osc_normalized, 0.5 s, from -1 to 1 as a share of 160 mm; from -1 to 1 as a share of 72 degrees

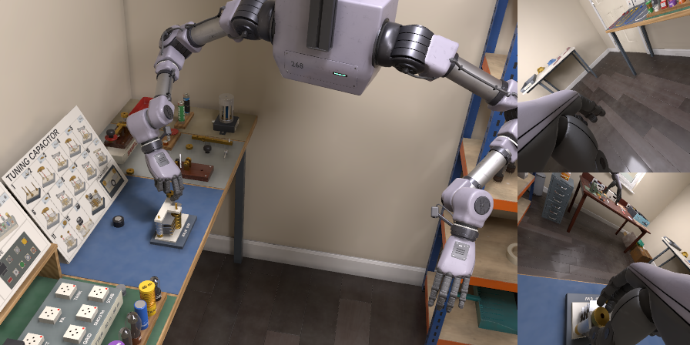R 281 -362 103, 1 -1 -100, 35 94 -1, 29, tips 15 25 124, 22 69 125, 5 69 125, -11 40 66, -27 37 59. L 328 449 126, 0 0 -100, -100 0 0, 96, tips 15 12 123, 26 -105 124, 5 -106 125, -16 -106 122, -40 -102 103. Base. Camera 1492 469 1158, -76 -34 -56, -43 90 4

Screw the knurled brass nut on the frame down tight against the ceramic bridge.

[0.002, 0.002, 0.001, 0.002, -0.002, -0.008, 0.68, 0.007, 0.052, -0.011, -0.002, -0.024, -0.003, 0.000, -0.029, -0.009, 0.001, 0.001, -0.012, 0.001, -0.003, -0.010, 0.000, 0.000, 0.000, 0.000, 0.000, 0.000, -1.00, 0.000, 0.000, 0.000, 0.000, 0.000, 0.000, 0.000, 0.000, 0.000, 0.000, 0.000, 0.000, 0.000, 0.000, 0.000, 0.000, 0.000, 0.000]
